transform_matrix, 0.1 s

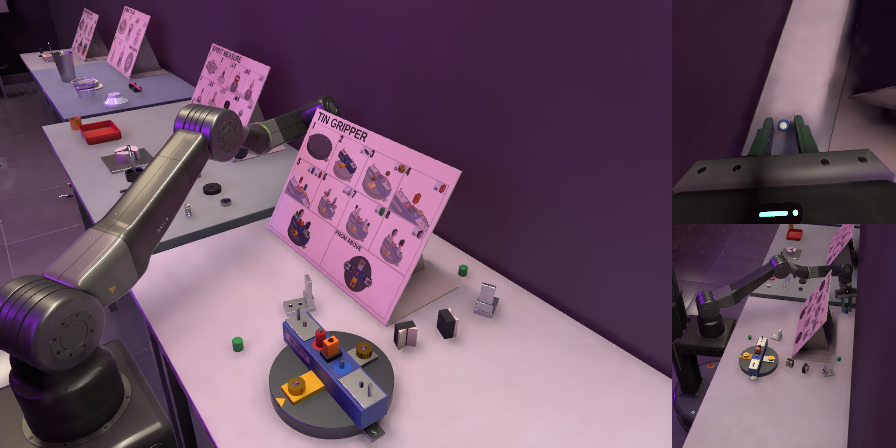R 806 171 22, 16 -48 -87, -95 -32 0, 28. Base. Camera 59 -695 613, 53 68 -51, 79 -61 0
matrix: 0.277 -0.948 0.157 0.806 -0.820 -0.318 -0.476 0.171 0.501 0.003 -0.865 0.022; gripper: 0.028
base: 0.000 0.000 0.000

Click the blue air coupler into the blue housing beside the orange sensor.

matrix: 0.277 -0.948 0.158 0.806 -0.820 -0.319 -0.475 0.171 0.500 0.002 -0.866 0.022; gripper: 0.000
